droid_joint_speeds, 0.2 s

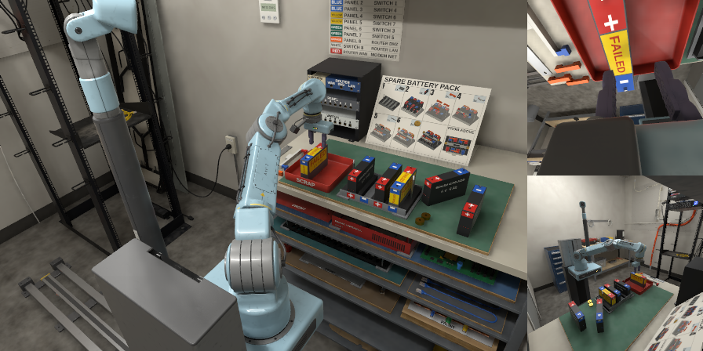R joints -36 69 -58 41 19 106 -31, 715 241 155, 0 0 -100, 0 -100 0, 42. Torso joints 581. Base. Camera -372 -425 836, 64 55 -54, 60 -79 -9

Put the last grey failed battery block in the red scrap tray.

[-0.02, -0.19, -0.16, 0.69, 0.11, -0.22, -0.48, 0.48, 0.004, 0.000, 0.000, 0.00]
